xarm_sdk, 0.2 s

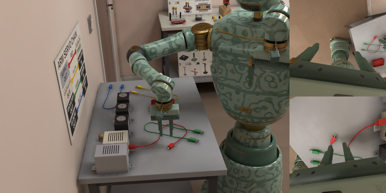R 471 -224 71, 0 3 -100, 51 -86 -2, 30. L 437 146 347, 0 0 -100, 0 -100 0, 110. Base. Camera 1422 345 829, -73 -50 -47, -54 84 -6
right.set_servo_cartesian([470.6, -224.3, 70.6, -178.7, -0.6, 30.4])
right.set_gripper_position(231)
left.set_servo_cartesian([436.9, 145.6, 347.4, -179.9, 0.0, 0.0])
left.set_gripper_position(850)
base.move(0.0, 0.0, 0.0)

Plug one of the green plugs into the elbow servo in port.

right.set_servo_cartesian([451.9, -205.7, 71.3, -178.7, -0.5, 49.4])
base.move(0.2, -0.1, 0.0)
